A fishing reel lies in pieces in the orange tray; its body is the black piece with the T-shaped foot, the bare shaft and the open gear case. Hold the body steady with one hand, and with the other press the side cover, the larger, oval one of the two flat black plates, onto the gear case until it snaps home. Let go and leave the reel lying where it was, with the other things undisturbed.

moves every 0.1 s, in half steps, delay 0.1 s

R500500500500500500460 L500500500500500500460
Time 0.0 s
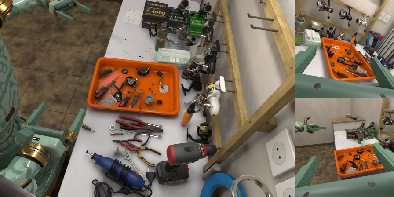C554 R456632332525507597595482477110e394681267 L442649464590507457458483411110e332661451

R499498506497502503460 L504500491503502503460
R497496514492508507464 L513498476509508506460
R497498524487512512500 L524498458516514510480
R495504532484516517500 L532500446522518513500
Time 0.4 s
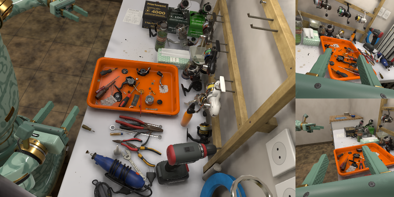C554 R456632334528511595595484474069e395680267 L444649461588512454455486412050e332660453

R497510534482520518500 L538502439525520516500
R495518532482522518500 L539504437525522518500
R495526530482520518500 L537506434525522518500
R496532526479520520500 L537508436525522516500
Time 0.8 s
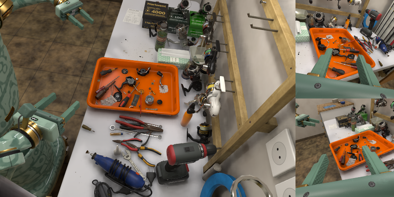C554 R455635341538527588592493462069e400678266 L452650448578530445443495418050e338652467

R495536521479520520500 L537510436525522516500
R496538518482520518500e526488504 L536514438527520516500
R497540516482520518500e529484500 L536518440527520516500
R497542516479520520500e538468484 L536520440525520516500
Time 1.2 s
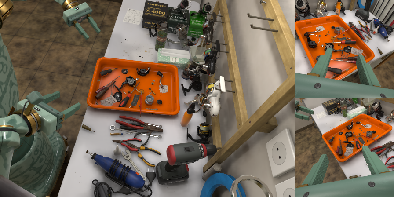C554 R455643346545544577586499450069e405676266 L460652434564549441431503427050e353641482

R497542514479520520500e553436454 L535522442525522516500
R496542509480520518500e567402431 L535526444527522516500
R497544505482520518500e574380432 L534528446527520516500
R497544503481520520500e573376457 L534530446525520516500
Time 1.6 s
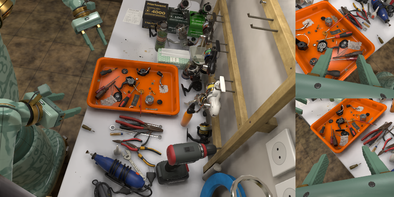C554 R454652349549561563578502437069e415664258 L467658422548567443420507440050e377627492

R495544503481520522500e567390486 L534534448525520516500
R495544503481520520500e559410509 L532538450525522516500
R495544503481520520500e550434525 L531542452525522516500
R500506498500500502500 L498496510497496497500
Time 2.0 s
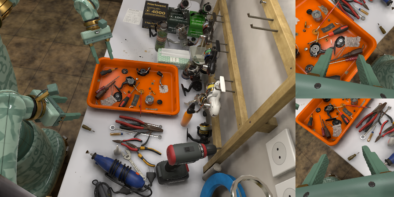C554 R453659349548572551570504428069e427643253 L474665410531581450411507455050e405608490

L483476529
R500506500e504492499
R505508495500502502500e500500500 L507500495
R503504497
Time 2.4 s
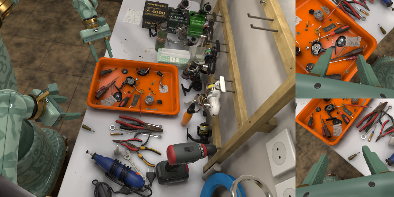C554 R453660350547573550569504428069e428643253 L472664413535578449413507451050e402610491

R502504498e500498500 L503500497 E498500
Re502496498 E483498
E454494
E419489
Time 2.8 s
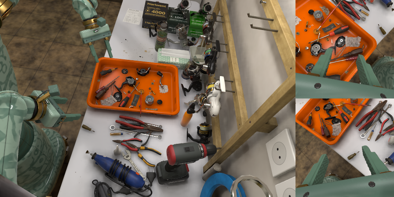C554 R453660349547573550569504428069e428643253 L472663413535578449413507451050e402610491

E388485
E369482
E364482
R504498499 E375483
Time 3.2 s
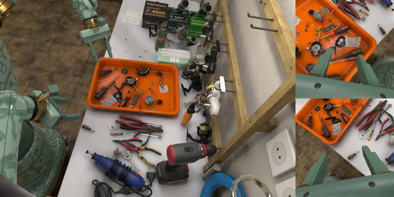C554 R453660349547573550569504428069e428643253 L472663413535578449413507451050e402610491

E401487
E438491
hold
hold
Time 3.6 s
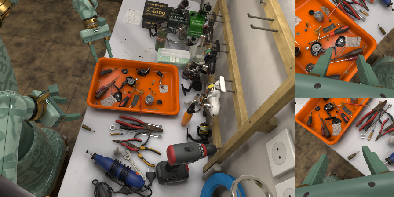C554 R453660349547573550569504428069e428643253 L472663413535578449413507451050e402610491

hold
hold
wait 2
R506518532511498509500 L509510492503502503500
R507536567519496520500 L516518482508506506500
